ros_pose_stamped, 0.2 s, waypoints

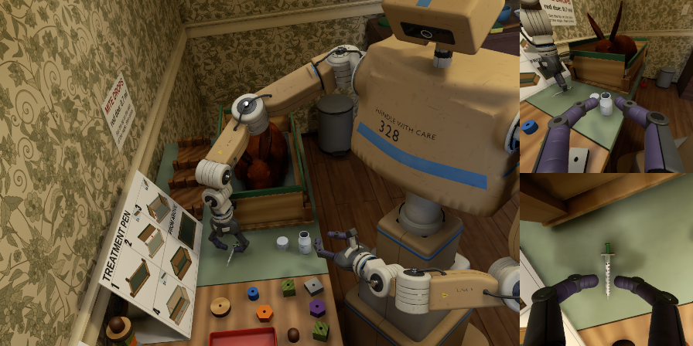R 465 -345 16, 0 0 -100, -53 85 0, 20, tips 0 -19 130, 0 18 130. L 304 -94 139, -14 -96 -26, -99 14 0, 24, tips 0 20 146, 0 -20 146. Base. Camera 850 468 984, -44 -66 -61, -78 62 -12
right_pose: {position: {x: 0.4646, y: -0.3454, z: 0.0159}, orientation: {x: 0.274, y: -0.962, z: 0.000, w: 0.002}}
right_gripper: {position: 0.0199}
right_thumb: {thumb_x: 0.0000, thumb_y: -0.0186, thumb_z: 0.1300}
right_index: {index_x: 0.0000, index_y: 0.0179, index_z: 0.1304}
left_pose: {position: {x: 0.3042, y: -0.0936, z: 0.1395}, orientation: {x: 0.519, y: -0.601, z: 0.398, w: 0.459}}
left_gripper: {position: 0.0236}
left_thumb: {thumb_x: 0.0000, thumb_y: 0.0202, thumb_z: 0.1458}
left_index: {index_x: 0.0000, index_y: -0.0201, index_z: 0.1465}
base: {forward: 0.0000, left: 0.0000, turn_left: 0.000}

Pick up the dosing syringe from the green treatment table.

right_pose: {position: {x: 0.4648, y: -0.3455, z: 0.0134}, orientation: {x: 0.274, y: -0.962, z: 0.001, w: 0.001}}
right_gripper: {position: 0.0202}
right_thumb: {thumb_x: 0.0000, thumb_y: -0.0185, thumb_z: 0.1301}
right_index: {index_x: 0.0000, index_y: 0.0184, index_z: 0.1302}
left_pose: {position: {x: 0.3040, y: -0.0932, z: 0.1397}, orientation: {x: 0.519, y: -0.601, z: 0.398, w: 0.460}}
left_gripper: {position: 0.0243}
left_thumb: {thumb_x: 0.0000, thumb_y: 0.0212, thumb_z: 0.1461}
left_index: {index_x: 0.0000, index_y: -0.0204, index_z: 0.1466}
